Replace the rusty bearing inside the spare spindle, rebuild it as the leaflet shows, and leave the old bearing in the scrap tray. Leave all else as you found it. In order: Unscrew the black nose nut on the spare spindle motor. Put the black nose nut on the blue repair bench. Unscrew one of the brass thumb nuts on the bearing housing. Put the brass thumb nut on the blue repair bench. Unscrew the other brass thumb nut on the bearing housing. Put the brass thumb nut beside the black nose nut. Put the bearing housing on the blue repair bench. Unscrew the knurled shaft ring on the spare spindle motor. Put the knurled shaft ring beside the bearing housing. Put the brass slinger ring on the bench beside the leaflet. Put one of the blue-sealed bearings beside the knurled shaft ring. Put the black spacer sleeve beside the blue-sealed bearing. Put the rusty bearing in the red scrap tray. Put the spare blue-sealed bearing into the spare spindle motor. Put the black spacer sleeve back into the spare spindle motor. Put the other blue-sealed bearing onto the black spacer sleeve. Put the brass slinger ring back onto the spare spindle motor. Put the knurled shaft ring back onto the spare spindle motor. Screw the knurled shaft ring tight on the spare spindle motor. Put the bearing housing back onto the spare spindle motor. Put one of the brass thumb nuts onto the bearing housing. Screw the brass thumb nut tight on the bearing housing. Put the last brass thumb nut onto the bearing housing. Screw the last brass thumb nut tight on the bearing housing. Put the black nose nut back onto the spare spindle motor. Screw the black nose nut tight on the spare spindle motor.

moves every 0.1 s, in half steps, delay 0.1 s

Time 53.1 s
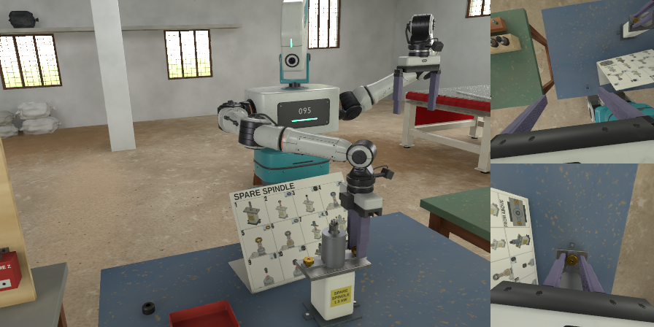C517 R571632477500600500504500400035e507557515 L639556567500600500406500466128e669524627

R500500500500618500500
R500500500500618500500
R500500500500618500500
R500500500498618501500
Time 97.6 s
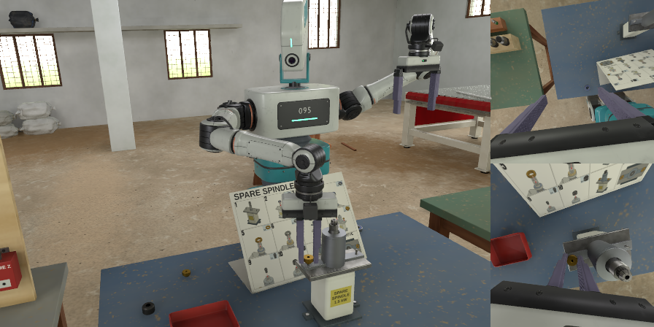C517 R538631466500600500599500516025e480558513 L639556567500600500406500466128e669523627

R500498500500476500500
hold
R500500500
R500498500
R500484500
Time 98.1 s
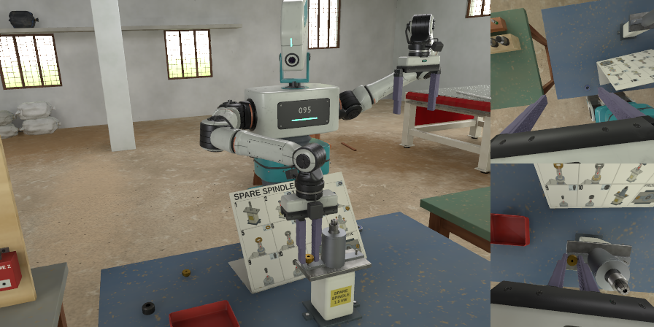C517 R538631466500600500597500526025e480558513 L639557567500600500406500466128e669523627

R496466501500504500500
R482454504500510500500
R465450508500518500500
R433460515500526500500
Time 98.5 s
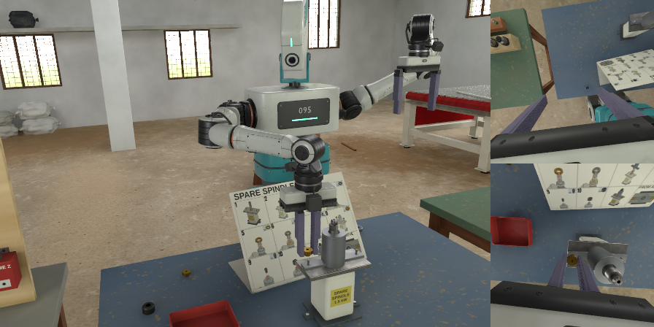C517 R535623466500600500598500521025e475554513 L639557567500600500406500466128e669523627

R407476519500532500500
R390494523502534499500
R382506526502536499500
R380518526503538501500
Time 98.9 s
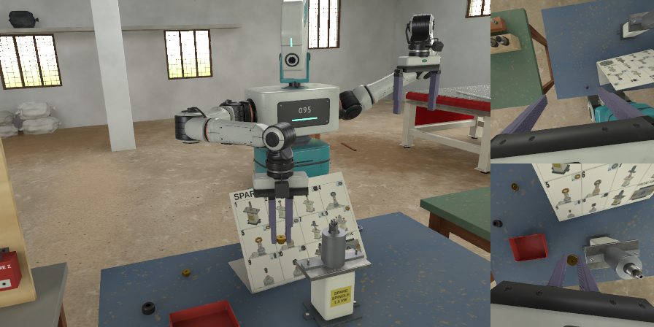C517 R515619471501600499600499497025e453553520 L639556567500600500406500466128e669523627

R382524526503538501500
R382530526501538502500
R384534525501538502500
R386538525502538499500
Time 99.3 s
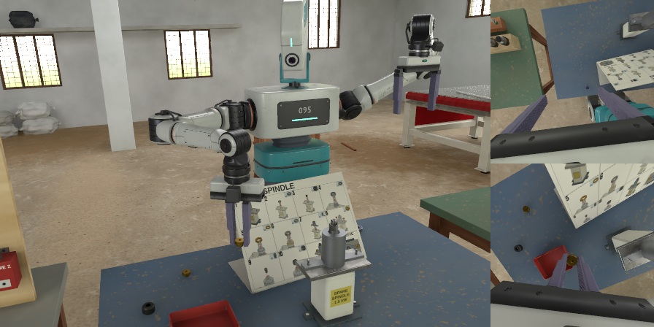C517 R488625476500600499595500468025e435557533 L639556567500600500406500466128e669523627

R386540525500536500500
R386544525501536502500
R390546523501538502500
R390550523500538500500
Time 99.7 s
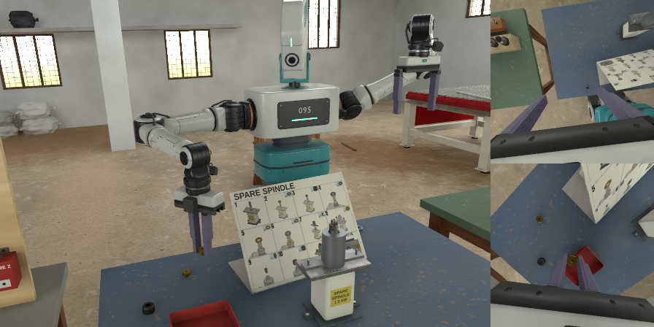C517 R464634482500600500582500443025e423559546 L639556567500600500406500466128e669523627

R391554523500538500500
R393558522500536500500
R398562522501536502500
R403570521501538502500
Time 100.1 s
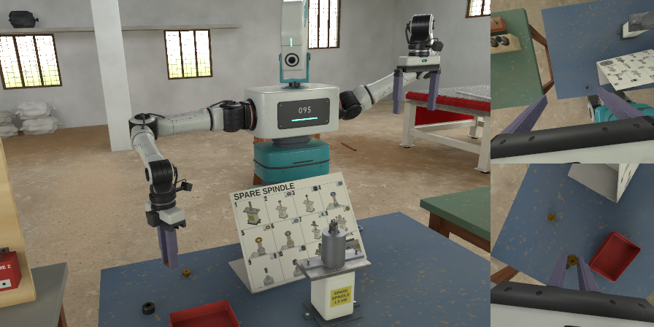C517 R440646487500600500562500422025e417561556 L639556567500600500406500466128e669523627

R409574519498536501500
R427576515498532501500
R449570511498528501500
R472556505499520503500
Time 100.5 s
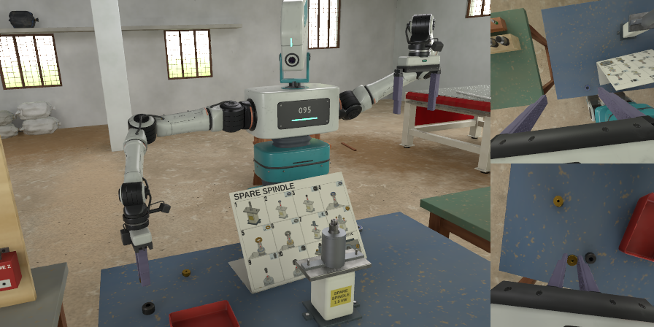C517 R422663490500600500540500408025e417562557 L639556567500600500406500466128e669523627

R488542502501510502500
R498532501500504500500
R500524500
R500512500
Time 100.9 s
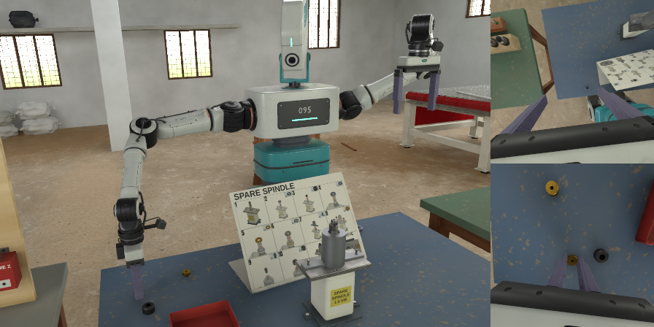C517 R420672491500600500533500406025e418564554 L639556567500600500406500466128e669523627

hold
hold
R500504500500500500510
hold
hold
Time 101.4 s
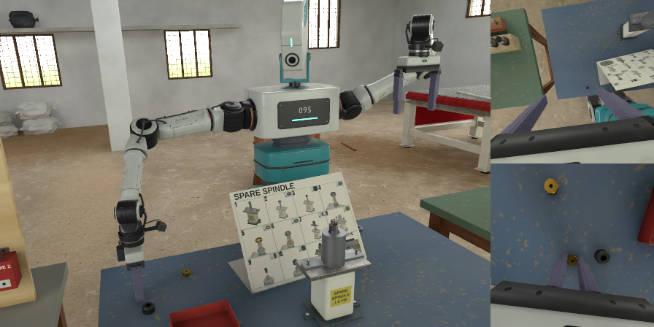C517 R420672491500600500533500406031e418564554 L639557567500600500406500466128e669523627

hold
R500498500
R500482500
R502462499500502500540
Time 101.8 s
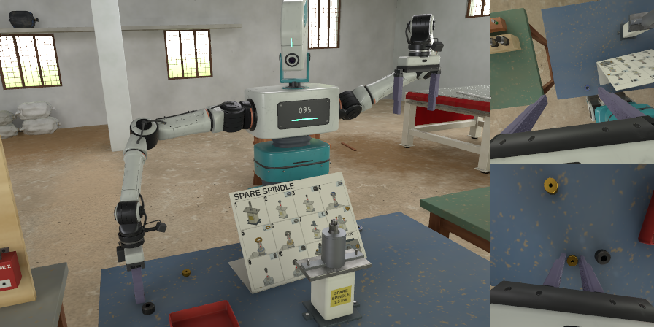C517 R419671491500600500533500406035e418564555 L639556567500600500406500466128e669523627

R510436499500510500540
R520416497500520500522
R540404495500528500500
R563400491500532500500
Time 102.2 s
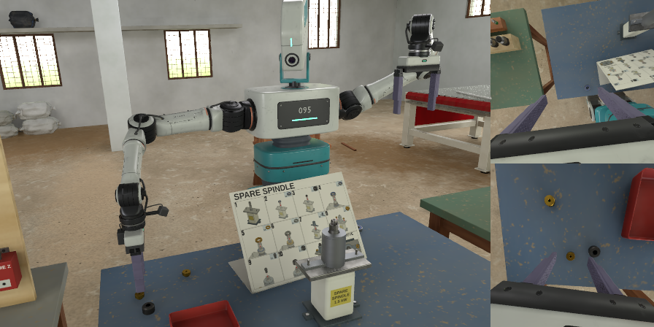C517 R424654490500600499520499402078e415560560 L639556567500600500406500466128e669523627

R581404489502534499500
R591412488502534499500
R599420485502534499500
R602426484502536499500
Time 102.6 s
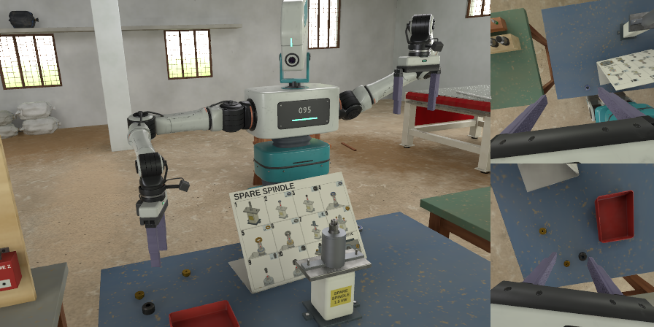C517 R443634488500600500494500400078e416560557 L639556567500600500406500466128e669523627

R605430485502534499500
R607434486500534500500
R611438485500534500500e540488438 Le500500500
R612440482499534498500e549484432
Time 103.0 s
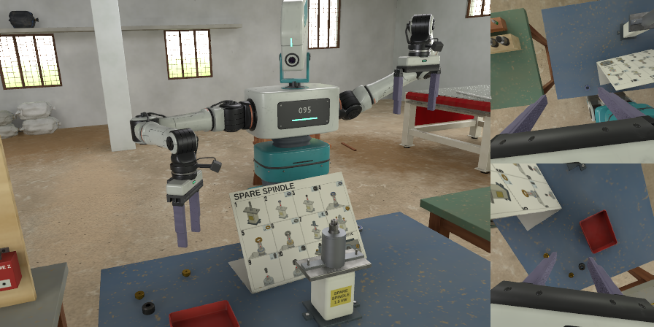C517 R467620484499600500468499405078e423559545 L639556567500600500406500466128e669523627

R612444482499536498500e557482432
R613448484502536499500e565484431
R615450484502534499500e574482432
R617454483499534498500e582476436
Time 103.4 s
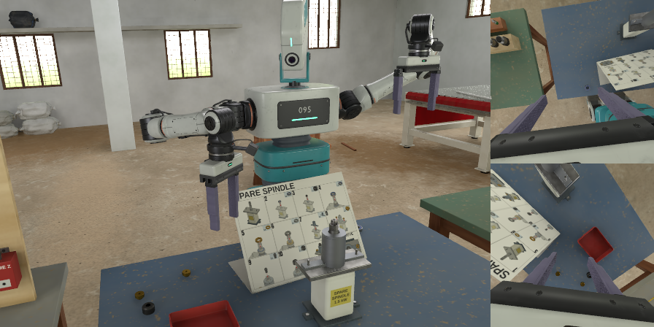C517 R492608481500600501444500417078e438555530 L639556567500600500406500466128e669523627

R619456482497534499500e586474443
R619460484500534500500e594474448
R621466484500534500500
R623470481497534499500
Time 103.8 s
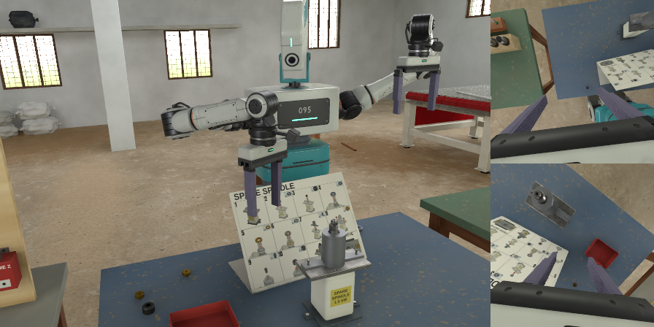C517 R518599477499600501425500434078e459549518 L639557567500600500406500466128e669523627

R623476481497534499500
R621484482499534498500
R613500484499532498500
R599516485497528499500
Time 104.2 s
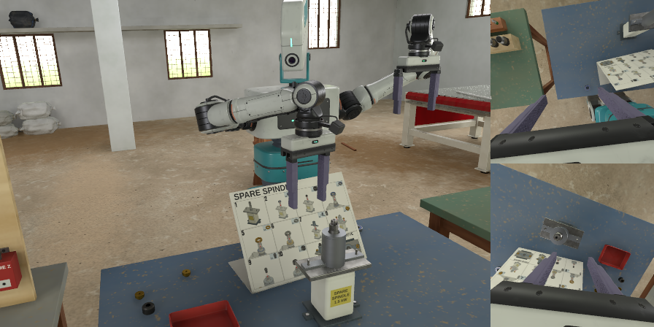C517 R544595473500600501410500456078e484545514 L639556567500600500406500466128e669523627

R568536489497522499500
R539554491497516499500
R515576495498510501500
R503588497
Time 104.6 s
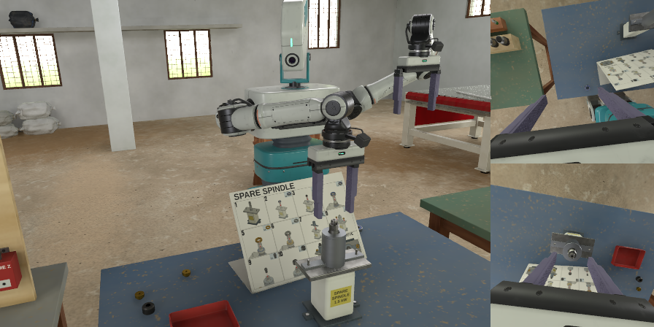C517 R555607472499600500405499468078e494550513 L639556567500600500406500466128e669523627

R499580498499500498500
R497562499
R498542501
R500528500
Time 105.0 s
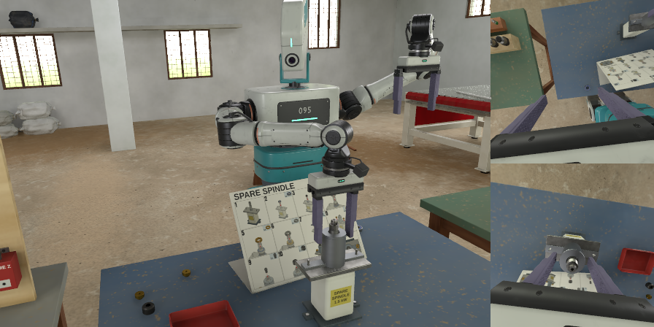C517 R555621471500600500405500468078e492557512 L639556567500600500406500466128e669523627

R500514500
R500504500500500500460
R500500500500500500460
R500500500500500500460
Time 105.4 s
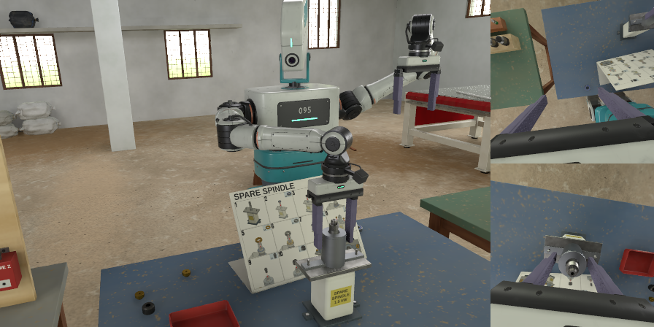C517 R555623471500600500405500468065e492558512 L639556567500600500406500466128e669523627

R500500500500500500460
R500500500500500500490
R500500500500500500490
R500498500500500500490
R500486500
R500472500
R502460499
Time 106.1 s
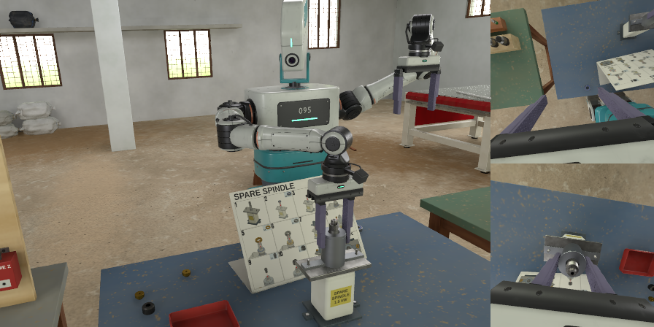C517 R554621471500600500405500468060e492557512 L639557567500600500406500466128e669523627

R501452502
R500444500
R500438500
R500436500
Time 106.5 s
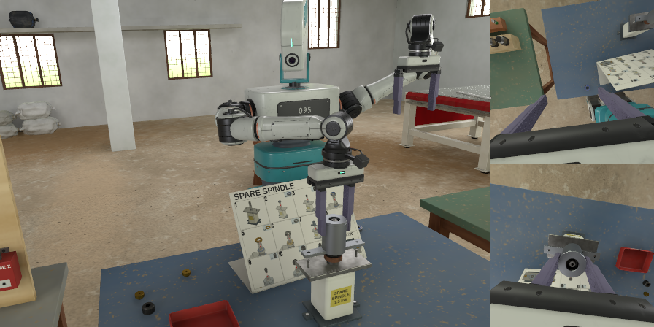C517 R555610471500600500405500468060e493551513 L639556567500600500406500466128e669523627

R500436500
R500436500
R500440500
R501452502
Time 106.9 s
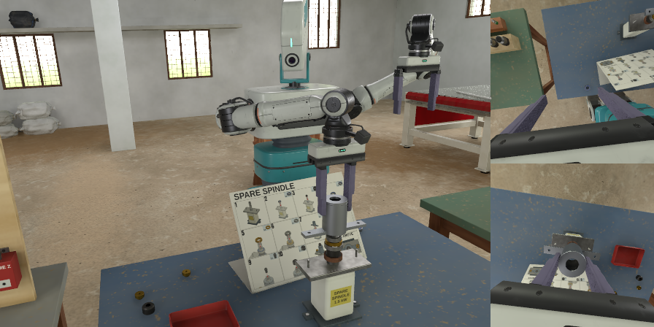C517 R555597471500600500405500468060e495545514 L639556567500600500406500466128e669523627

R500466500
R500482500
R500492500
hold
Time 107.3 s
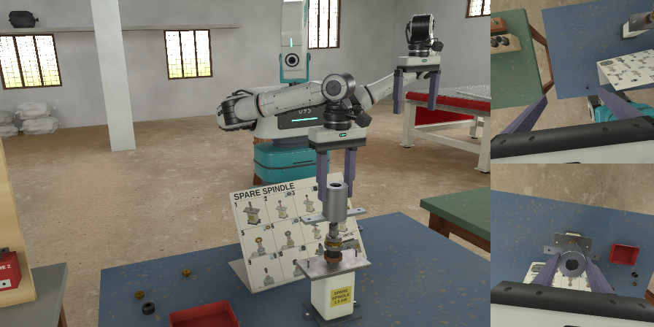C517 R555591471500600500405500468060e496542515 L639556567500600500406500466128e669523627

hold
R491486503
R477474508
R452472514
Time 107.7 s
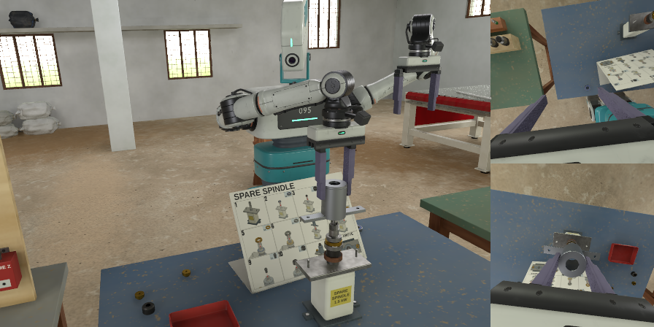C517 R552588472500600500405500468060e494541515 L639557567500600500406500466128e669523627

R425480522e414480502
R402490528e389484509
R388500532e379492518
R383510534e379498529
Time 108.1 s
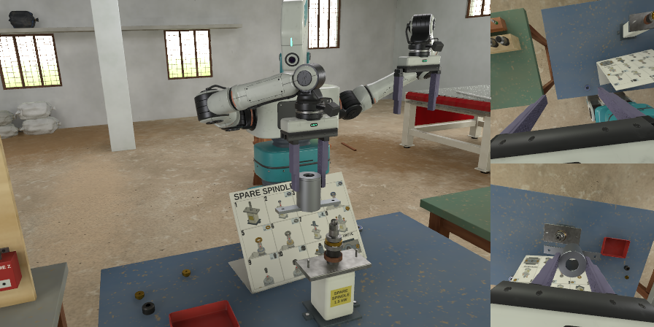C517 R533586478500600499405500468060e471539517 L639557567500600500406500466128e669523627

R383514534e385508535
R383520536e393522539
R383522534e396524548
R383526534
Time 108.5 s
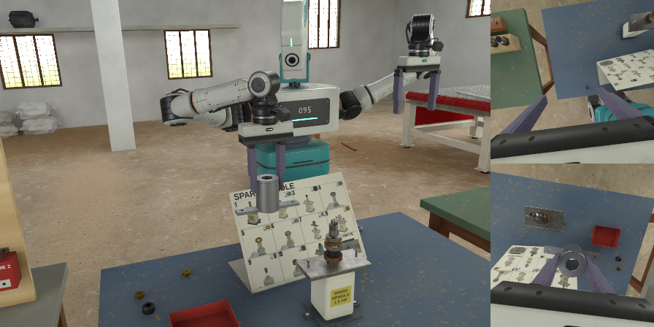C517 R507591485500600499405500468060e446542526 L639556567500600500406500466128e669523627

R385530533
R386534533
R388536532
R389538534
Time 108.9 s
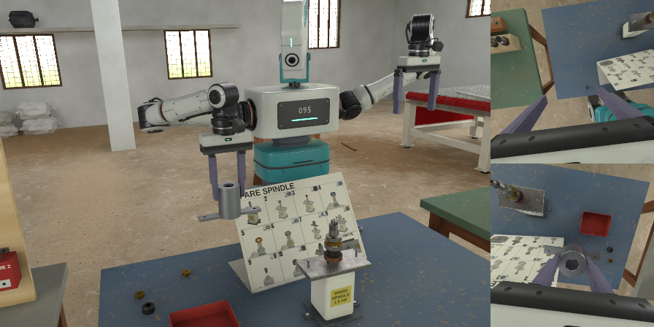C517 R482598492500600500405500468060e428550541 L639556567500600500406500466128e669523627

R391542533
R392546531
R394548530
R396552529
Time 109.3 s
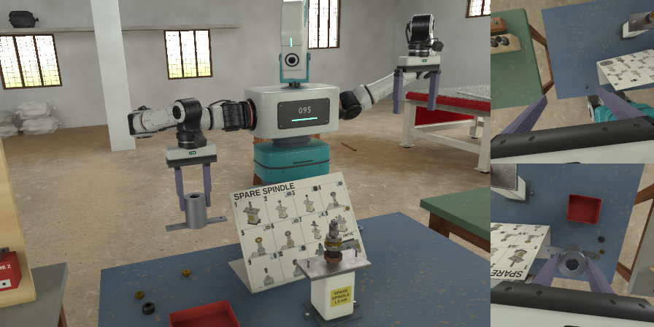C517 R458609499500600500405500468060e416558559 L639556567500600500406500466128e669523627

R398558529
R400564530
R404568529
R410574527e490514558
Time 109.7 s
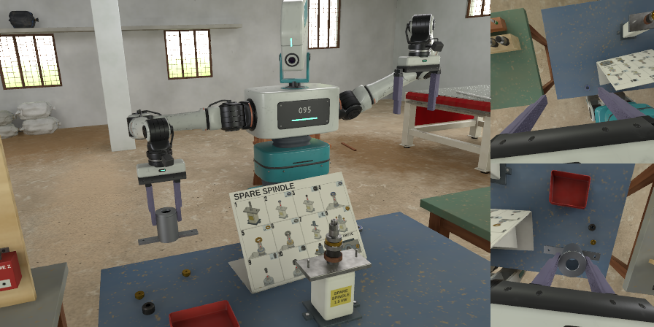C517 R436623506500600500405500468060e411561576 L639556567500600500406500466128e669523627

R417582524e494512549
R429590520e497504533
R439594519e498500520
R458590512e500504506
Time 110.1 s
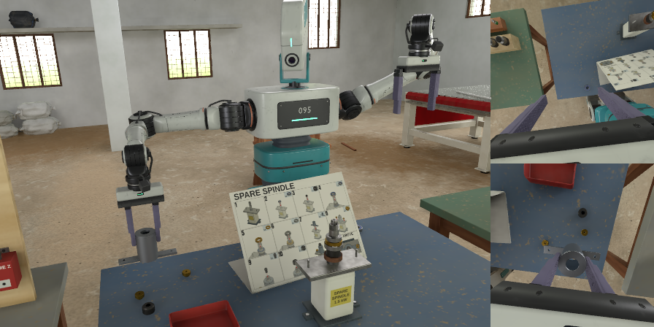C517 R420643510500600500405500468060e410563584 L639556567500600500406500466128e669523627

R475580507
R490560501
R496542501
R500528500
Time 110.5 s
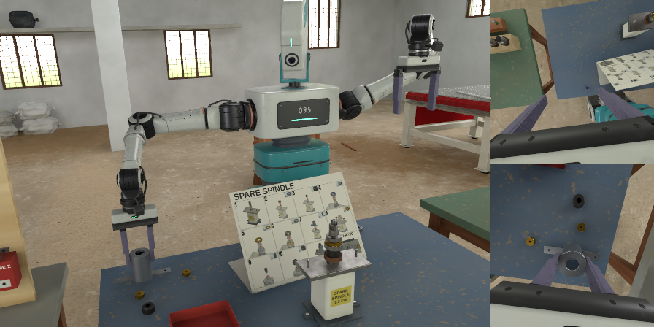C517 R417658511500600500405500468060e410563581 L639556567500600500406500466128e669523627

R501520502
R500510500
hold
hold
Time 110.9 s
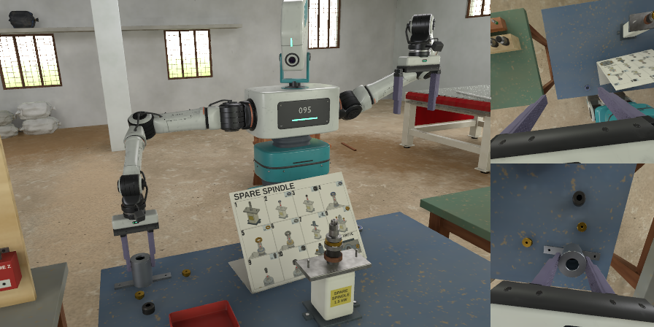C517 R417660511500600500405500468060e410562580 L639557567500600500406500466128e669523627

hold
R500504500500500500518
hold
hold
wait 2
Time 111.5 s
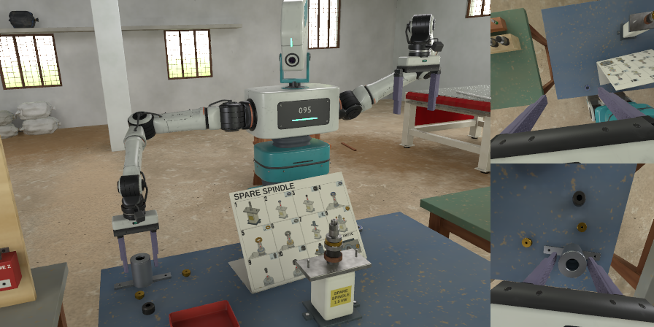C517 R416661511500600500405500468078e410563580 L639557567500600500406500466128e669523627

hold
R500490500
R500476500
R502454499500502500470
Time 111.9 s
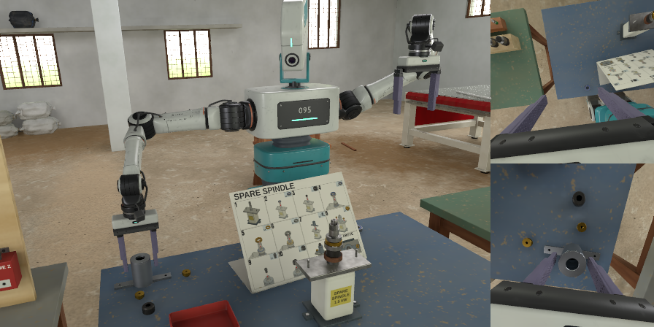C517 R416658511500600500405500468078e410562581 L639556567500600500406500466128e669523627

R502432499500504500500e498504524
R512416498500514500500e498506520
R531406491500526500500e500506506
R552404484502532499500
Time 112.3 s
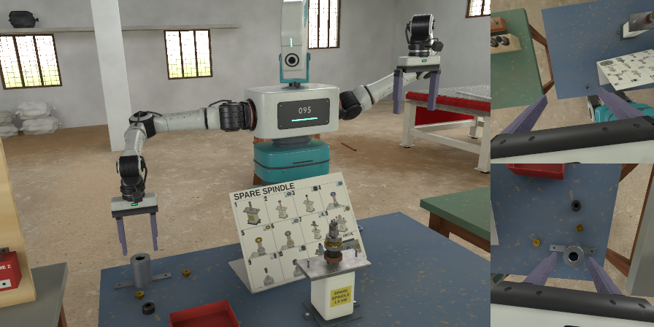C517 R420641510500600499402500478056e409563585 L639556567500600500406500466128e669523627

R571410480502536499500
R586420474502538499500
R594428472502536499500
R598436472502536499500
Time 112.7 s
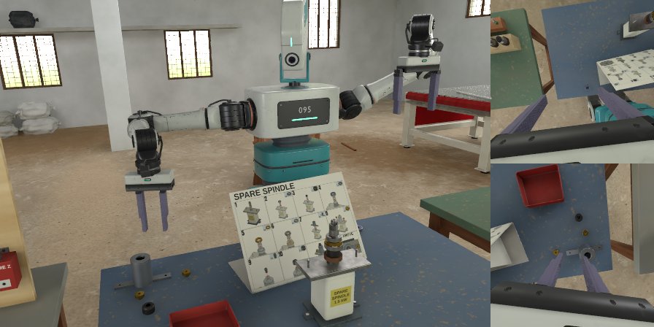C517 R437622505500600500400500506048e411561575 L639557567500600500406500466128e669523627

R602442471500536500500
R604446471500536500500
R606450470502538499500
R608454469501538497500
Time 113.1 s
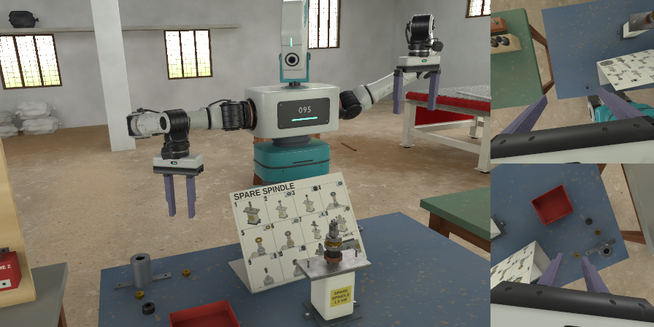C517 R460610499499600500406499533048e416557558 L639556567500600500406500466128e669523627

R607458467499538498500
R607462467500536500500
R610464469500536500500e564464421
R612466468499538498500
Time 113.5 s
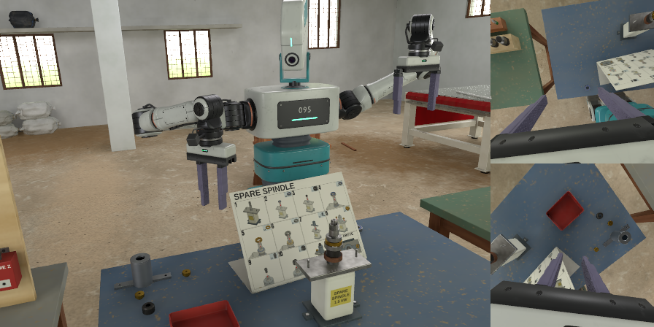C517 R484602492499600500418499558048e429551539 L639557567500600500406500466128e669523627

R612470468499538498500
R614474467499536498500
R614476467498536501500
R614480467498536501500
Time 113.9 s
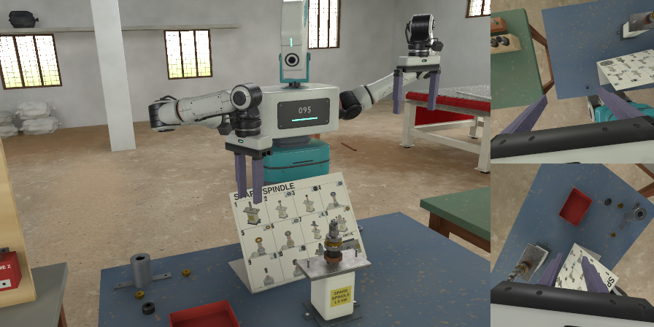C517 R509595485499600500438499578048e448544524 L639556567500600500406500466128e669523627

R614486467499536498500
R615490467499536498500
R615496467497536499500
R612506468497536499500
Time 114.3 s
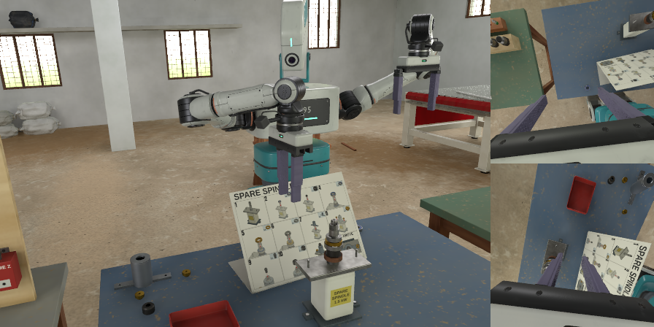C517 R534593478499600501461499592048e472541516 L639556567500600500406500466128e669523627

R605518468497536499500
R588532472497532499500
R561544479497526499500
R533556486497518499500
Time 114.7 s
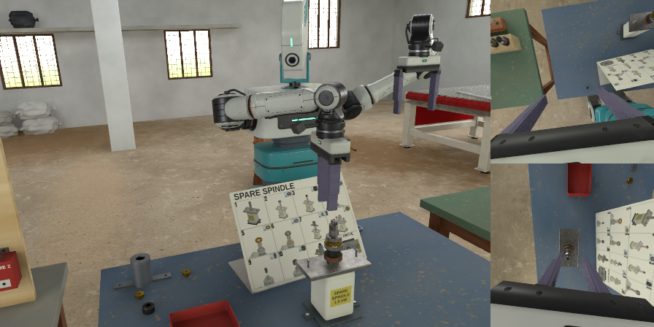C517 R553599472500600501485499599048e492543514 L639557567500600500406500466128e669523627

R511568494
R501564497499502498500
R499548498e494516496
R499528498
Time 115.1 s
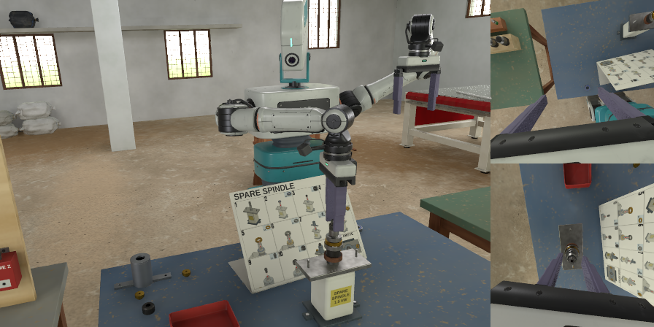C517 R555612472500600501488499599048e493548513 L639556567500600500406500466128e669523627

hold
R498502501
hold
hold
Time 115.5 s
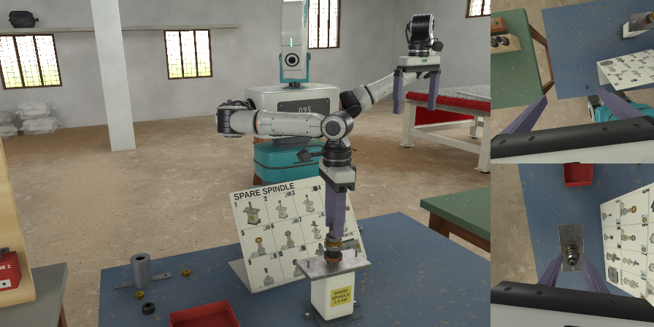C517 R555613472500600500488500599048e492549513 L639556567500600500406500466128e669523627

R499510498
R497520499
R497524499
R500522500
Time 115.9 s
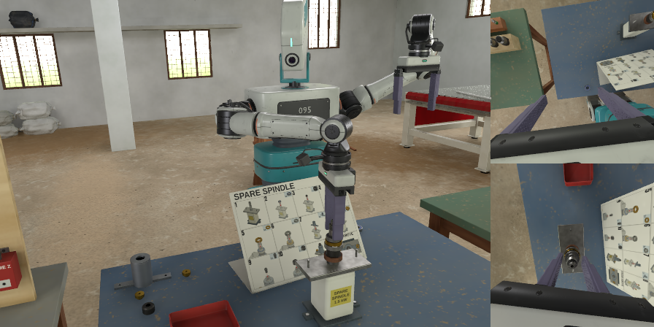C517 R554617471500600500488500599048e492550513 L639556567500600500406500466128e669523627

R500514500
R500504500500500500460
R500500500500500500460
R500500500500500500460
hold
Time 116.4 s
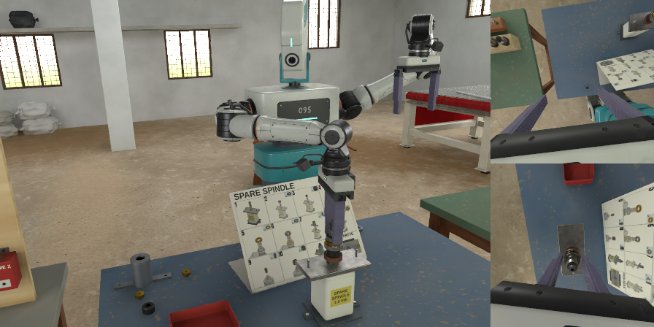C517 R554619471500600500488500599048e492551513 L639556567500600500406500466128e669523627

R500498500500500500461
hold
R502498499500492500500
R502498499500450500500
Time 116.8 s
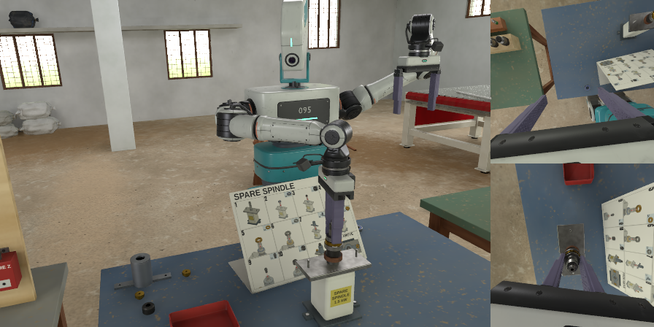C517 R554619471500600500488500599036e492551513 L639556567500600500406500466128e669523627

R500498500500406500500
R500498500500384500500
R500498500500380500500
R501498502500380500500
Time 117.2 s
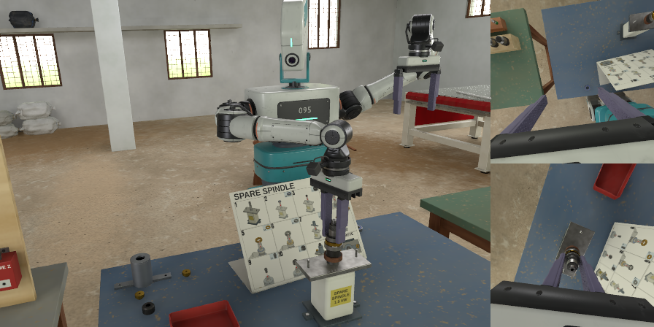C517 R554619471500600500427500569036e492552513 L639556567500600500406500466128e669523627

R501498502500382500500
R501498502500382500500
R501498502500382500500
R499498503500382500500
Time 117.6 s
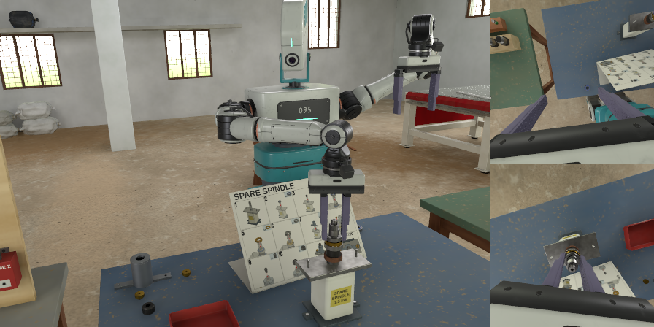C517 R555618471500600500401500486036e492553513 L639556567500600500406500466128e669523627

R499498503500380500500
R498498501500380500500
R498498501500382500500
R498498501500382500500
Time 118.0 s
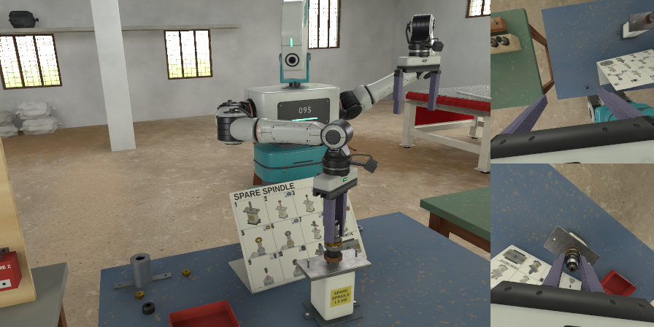C517 R555618471500600500449500414036e492553513 L639557567500600500406500466128e669523627

R498498501500382500500
R498498501500382500500
R497498499500382500500
R497498499500382500500
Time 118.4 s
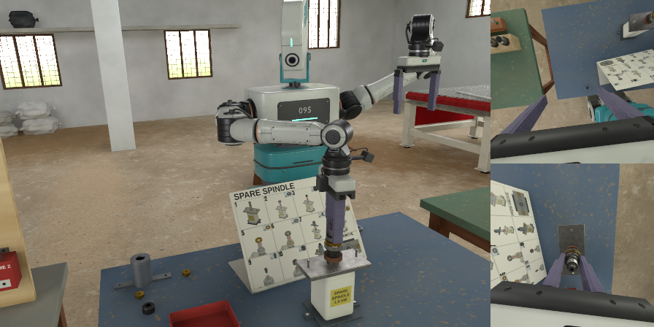C517 R555618471500600500536500407036e492554513 L639557567500600500406500466128e669523627

R497498499500382500500
R497498499498382501500
R497498499498382501500
R497498499500382500500
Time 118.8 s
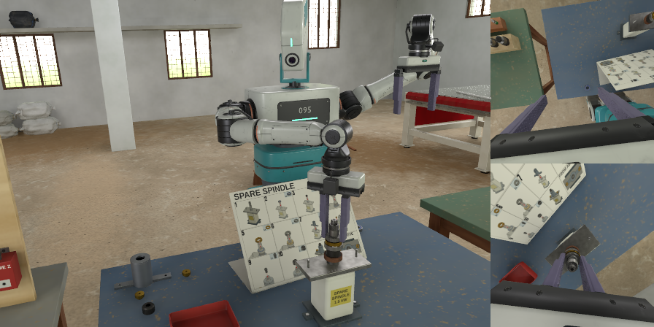C517 R555618472500600500595500469036e492555513 L639557567500600500406500466128e669523627

R499498498500390500512
R499498498500430500500
hold
R499498498498496501500
